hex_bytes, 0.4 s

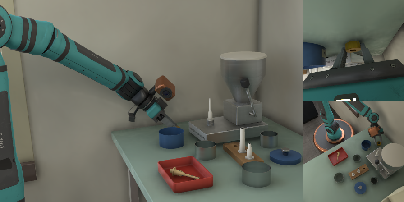R 58 474 1397, 68 73 4, -6 0 100, 39. Camera 495, -1 26 97, 100 5 0

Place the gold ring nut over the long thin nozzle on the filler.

4E375461874D80B74EBC0
